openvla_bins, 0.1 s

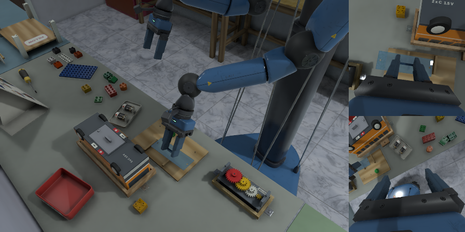R -83 -247 988, -29 83 47, -45 -55 70, 94. L -14 110 860, -28 90 33, -70 -42 57, 36. Base. Camera 1568, -4 -68 -73

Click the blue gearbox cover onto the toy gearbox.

128 128 128 128 128 128 255 142 128 116 129 127 129 0 128 128 128
